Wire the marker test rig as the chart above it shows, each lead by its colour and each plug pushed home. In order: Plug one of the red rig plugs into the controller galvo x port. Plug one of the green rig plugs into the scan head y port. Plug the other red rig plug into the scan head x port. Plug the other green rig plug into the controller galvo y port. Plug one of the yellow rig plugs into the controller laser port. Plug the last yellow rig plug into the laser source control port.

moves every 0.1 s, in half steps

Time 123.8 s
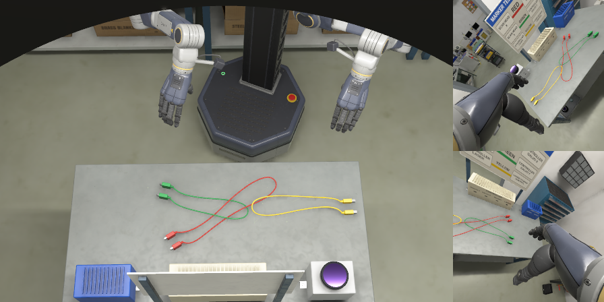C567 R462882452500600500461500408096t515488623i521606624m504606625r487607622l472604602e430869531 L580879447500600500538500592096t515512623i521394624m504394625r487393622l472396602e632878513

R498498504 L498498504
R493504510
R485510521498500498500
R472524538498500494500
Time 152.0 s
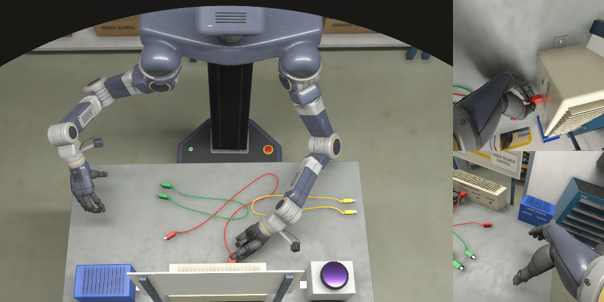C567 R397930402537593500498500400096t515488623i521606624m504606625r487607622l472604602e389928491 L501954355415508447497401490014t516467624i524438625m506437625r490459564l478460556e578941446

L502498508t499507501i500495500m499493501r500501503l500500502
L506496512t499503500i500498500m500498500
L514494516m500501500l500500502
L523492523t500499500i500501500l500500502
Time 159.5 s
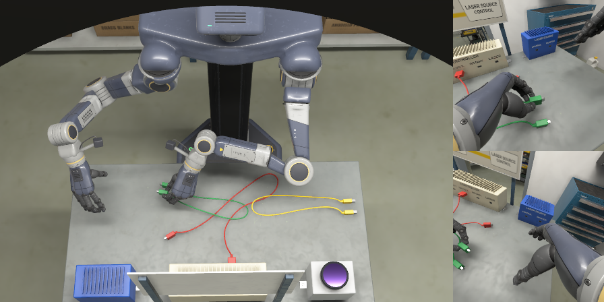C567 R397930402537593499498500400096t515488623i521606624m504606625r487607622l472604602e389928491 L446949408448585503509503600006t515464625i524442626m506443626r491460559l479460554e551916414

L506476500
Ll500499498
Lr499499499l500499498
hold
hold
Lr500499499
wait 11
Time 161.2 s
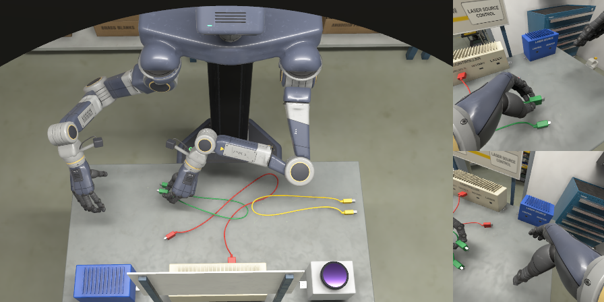C567 R397930402537593499498500400096t515488623i521606624m504606625r487607622l472604602e389928491 L447947408448585503509502600006t515464625i524442626m506443626r490458556l478458551e551915414

L514498500504496504500
L528498493508492506500
L548500487512486512500
L563500482518480515500e571526522
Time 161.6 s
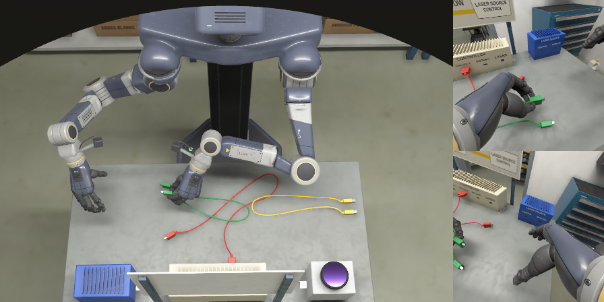C567 R396930402537593499498500400096t515488623i521606624m504606625r487607622l472604602e389928491 L452947406443582504503497600006t515464625i524442626m506443626r490458556l478458551e558918416

L573500478523478517500e579526530
L577500476523476517500e581528539
L579502478523476517500e580528548
L577502478523476519500e576524552
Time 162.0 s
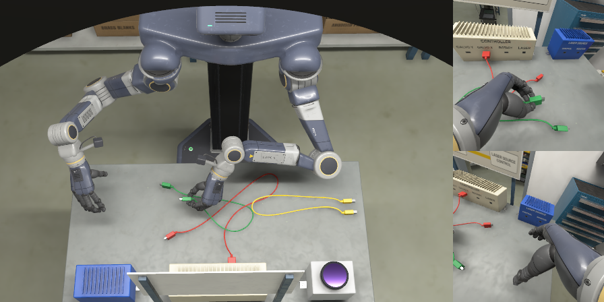C567 R397930402537593499498500400096t515488623i521606624m504606625r487607622l472604602e389928491 L468947401432573506487480597006t515464625i524442626m506443626r490458556l478458551e575924425

L577502478523476519500e570522556
L577500478523476517500e564520560
L577500478523476517500e558516562
L577502478523476519500e554512564
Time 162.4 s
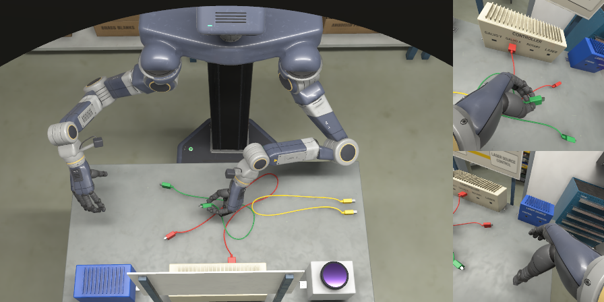C567 R397930402537593499498500400096t515488623i521606624m504606625r487607622l472604602e389928491 L484947396421561504474461588006t515464625i524442626m506443626r490458556l478458551e590929438

L577502478523476517500
L577502478523476517500
L577500478523476517500e536504559
L577502478523476519500e532500555
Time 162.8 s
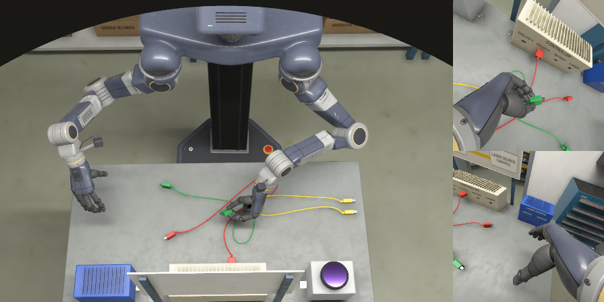C567 R397930402537593499498500400096t515488623i521606624m504606625r487607622l472604602e389928491 L501947390413549498466442574006t515464625i524442626m506443626r490458556l478458551e599931453

L575502478523478519500
L575502478523478517500
L575500478523476517500
L575500478523476517500e513500538
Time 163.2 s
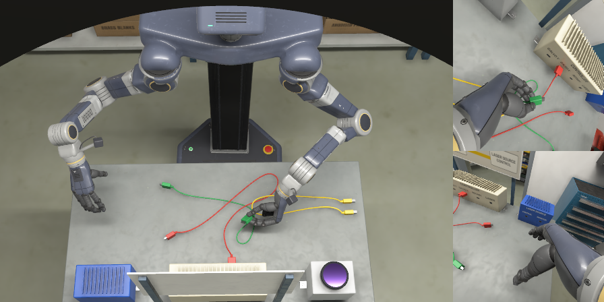C567 R397930402537593499498500400096t515488623i521606624m504606625r487607622l472604602e389928491 L517947385408537489463426556006t515464625i524442626m506443626r490458556l478458551e603932463

L575500480523476517500e513496532
L575502480523476517500e511496526
L575502480523476519500e507498522
L575500478523476519500e506498516
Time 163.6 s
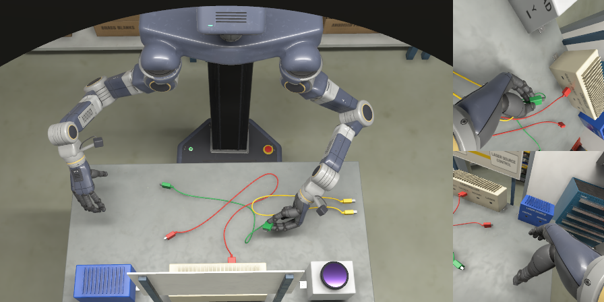C567 R397930402537593499498500400096t515488623i521606624m504606625r487607622l472604602e389928491 L534947380406526477467413535006t515464625i524442626m506443626r490458556l478458551e605931470

L573500478523476517500e506496510
L573500480523476517500e508494506
L573500480523476517500e508492504
L573500480521476517500e508492500
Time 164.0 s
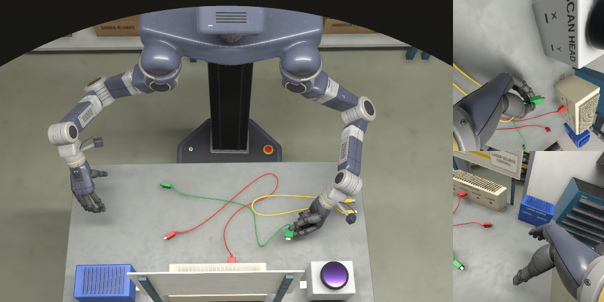C567 R397930402537593499498500400096t515488623i521606624m504606625r487607622l472604602e389928491 L550947374409518463475404514006t515464625i524442626m506443626r490458556l478458551e606930472

L573500480523476519500e508490496
L571500478523476519500e510488492
L561506476518480515500e508488486
L549514474514484512500e503490482
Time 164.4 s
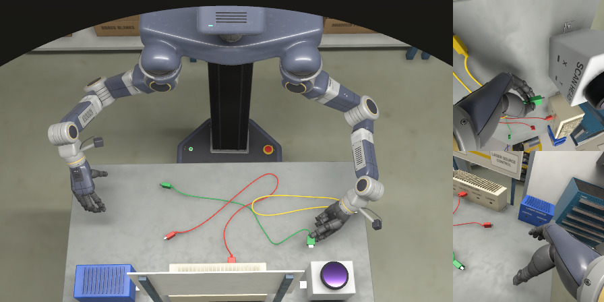C567 R397930402537593499498500400096t515488623i521606624m504606625r487607622l472604602e389928491 L564947369414513452487401497006t515464625i524442626m506443626r490458556l478458551e608928470

L531522473508490508500
L513530474504494504500
L503528478
L502518486
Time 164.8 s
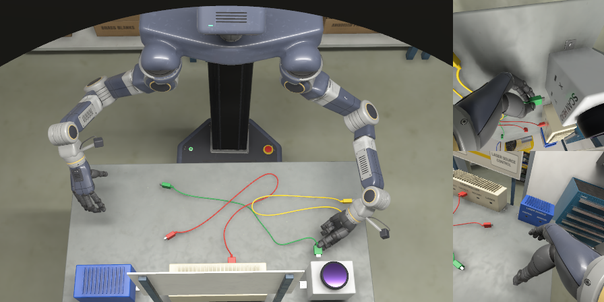C567 R397930402537593499498500400096t515488623i521606624m504606625r487607622l472604602e389928491 L570953363416512447492401490006t515464625i524442626m506443626r490458556l478458551e607927465

L500508496
hold
hold
hold
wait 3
